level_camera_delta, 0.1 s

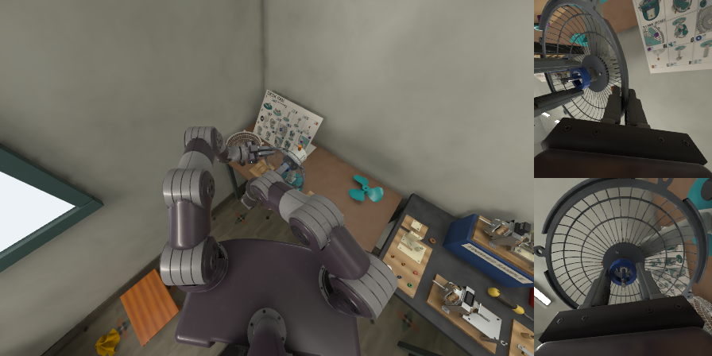R 81 687 502, 68 0 74, -19 97 18, 46. L 20 648 581, 94 21 28, -21 -32 93, 13. Base. Camera 904, 0 84 55, 100 0 0

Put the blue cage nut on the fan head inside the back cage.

R501500500500500500490 L500500500500500500487 B500500500
